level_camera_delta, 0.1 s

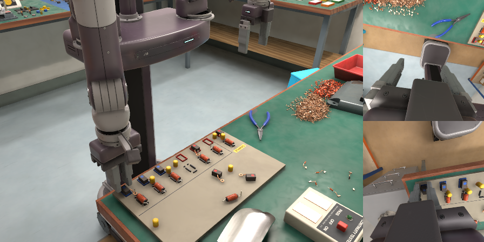R -138 491 516, 0 100 0, 73 0 69, 19. L 221 324 944, -1 100 0, -72 0 -69, 94. Base. Camera 526, 0 54 84, 100 1 0

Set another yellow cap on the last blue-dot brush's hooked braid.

R507481491500497500500 L500500500 B500500500
